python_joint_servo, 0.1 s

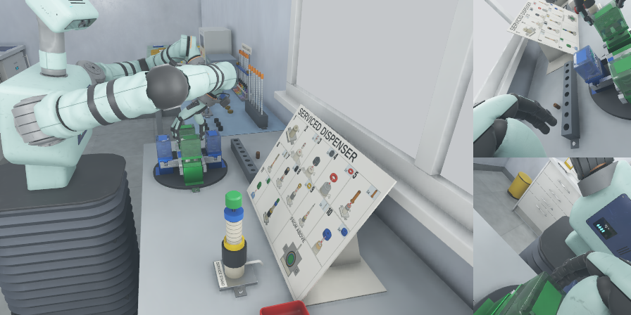R joints 111 46 -90 90 -82 121 21, 418 -87 152, -1 0 -100, -100 -2 1, 54, tips 13 7 105, 18 73 105, 4 74 105. L joints 63 70 -27 112 119 -92 27, 495 203 184, 0 0 -100, -60 80 0, 57, tips 12 -4 104, 18 -74 105, 3 -74 105. Torso joints 203. Base. Camera 384 -1005 544, 17 88 -45, 98 -19 -1
right.servo_j([1.934, 0.799, -1.563, 1.563, -1.423, 2.119, 0.361])
right.gripper.move(0.054)
right.move_thumb(0.013, 0.007, 0.105)
right.move_index(0.018, 0.073, 0.105)
right.move_middle(0.004, 0.074, 0.105)
left.servo_j([1.103, 1.220, -0.471, 1.953, 2.084, -1.606, 0.478])
left.gripper.move(0.057)
left.move_thumb(0.012, -0.004, 0.104)
left.move_index(0.018, -0.074, 0.105)
left.move_middle(0.003, -0.074, 0.105)
torso.move(0.203)
base.move(0.000, 0.000, 0.000)

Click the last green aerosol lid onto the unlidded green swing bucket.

right.servo_j([1.903, 0.790, -1.566, 1.567, -1.431, 2.084, 0.375])
right.gripper.move(0.039)
right.move_thumb(0.015, 0.042, 0.097)
right.move_index(0.018, 0.049, 0.102)
right.move_middle(0.004, 0.062, 0.103)
left.gripper.move(0.058)
